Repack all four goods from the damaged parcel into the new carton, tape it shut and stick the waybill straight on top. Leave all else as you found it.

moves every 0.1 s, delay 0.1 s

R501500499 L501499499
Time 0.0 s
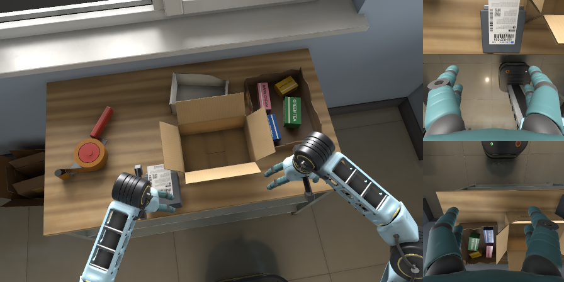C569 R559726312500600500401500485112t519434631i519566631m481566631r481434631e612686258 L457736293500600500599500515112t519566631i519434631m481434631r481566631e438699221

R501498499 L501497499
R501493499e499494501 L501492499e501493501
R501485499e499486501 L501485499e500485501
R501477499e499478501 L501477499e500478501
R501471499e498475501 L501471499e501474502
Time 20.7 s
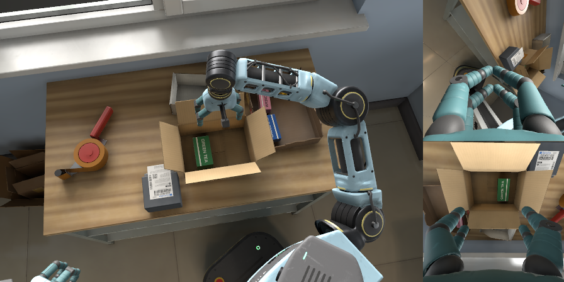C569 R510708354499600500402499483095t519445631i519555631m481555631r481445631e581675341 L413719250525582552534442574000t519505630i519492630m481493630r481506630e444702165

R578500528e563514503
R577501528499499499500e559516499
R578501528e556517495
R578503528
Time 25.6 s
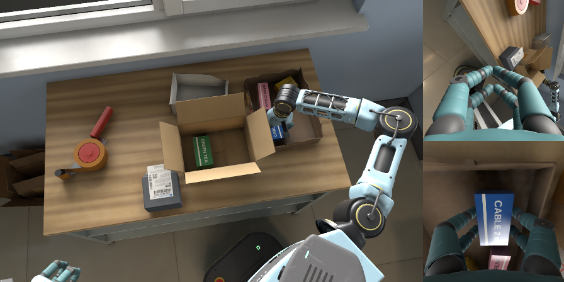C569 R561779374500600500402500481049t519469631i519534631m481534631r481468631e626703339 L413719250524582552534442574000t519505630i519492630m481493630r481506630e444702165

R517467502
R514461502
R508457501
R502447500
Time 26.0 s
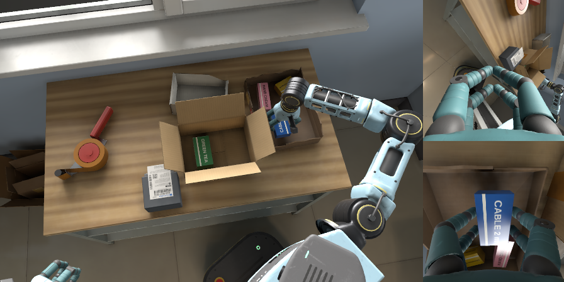C569 R566767374499600500402499481049t519469631i519534631m481534631r481468631e632701335 L413719250524582552534442574000t519505630i519492630m481493630r481506630e444702165

R499437499
R495430497
R489429494e487482507
R476435488e477477512
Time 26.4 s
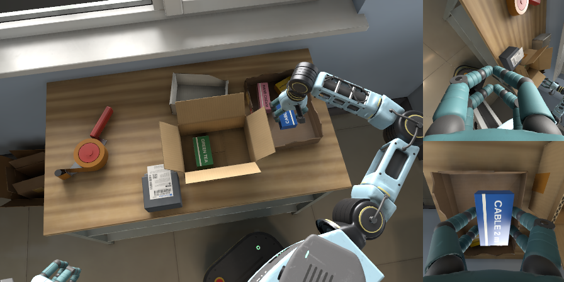C569 R566748374499600500402499482049t519469631i519534631m481534631r481468631e632699335 L413719250524582552534443574000t519505630i519492630m481493630r481506630e444702165

R463443482500501499500e470474514
R449458475e462474516
R441473472500501500500
R437488469500501500500
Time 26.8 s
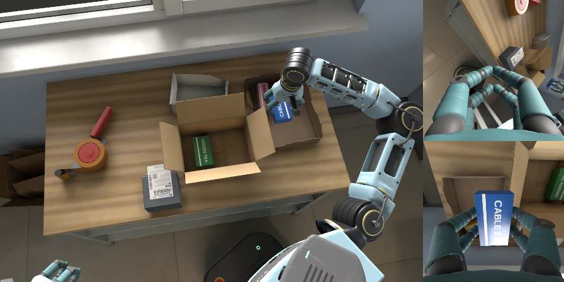C569 R551727368500600500402500482049t519469631i519534631m481534631r481468631e619689341 L413719250524582552534443574000t519505630i519492630m481493630r481506630e444702165

R436500468
R438514469500501501500e450491510
R442528472500501501500e453498508
R455545478e463505506
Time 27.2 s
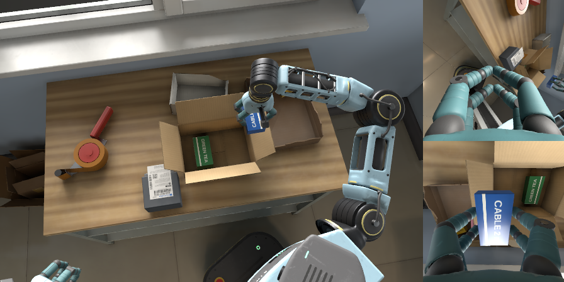C569 R532726359501600501401501483049t519469631i519534631m481534631r481468631e605685344 L413719250524582552534443574000t519505630i519492630m481493630r481506630e444702165

R468556484 Li500504499
R484556491 Lt500498499
R494547496
R500529499
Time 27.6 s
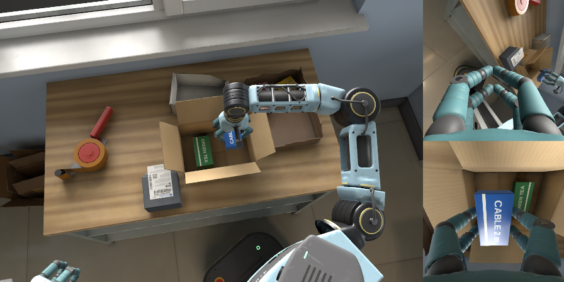C569 R518745352501600501401501484049t519469631i519534631m481534631r481468631e594690347 L413719250524582552534442574000t519505630i519492631m481493630r481506630e444702165

R501514500
R501504500500501501500
hold
hold
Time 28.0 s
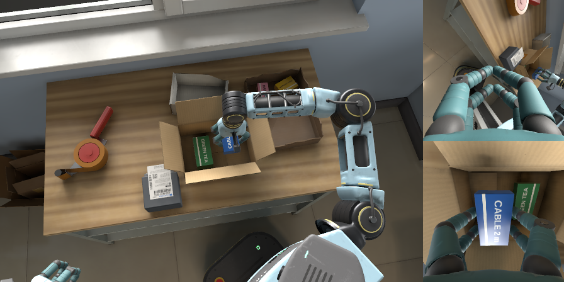C569 R517751352500600500401500485049t519469631i519534631m481534631r481468631e594691347 L413719250524582552534442574000t519505630i519492631m481493630r481506630e444702165

R502513504
R502529508
R502546507e496514502
R501553504
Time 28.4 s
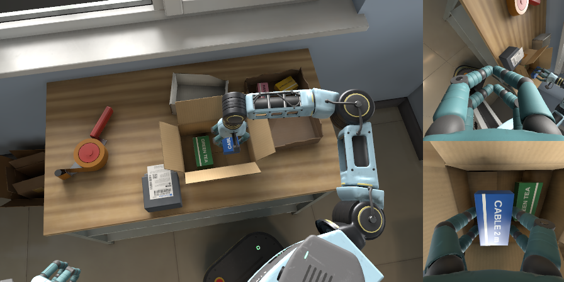C569 R518755353500600500401500485049t519469631i519534631m481534631r481468631e594693347 L413719250524582552534442574000t519505630i519492631m481493630r481506630e444702165

R501551501
R501543500
R501531499
R501521499
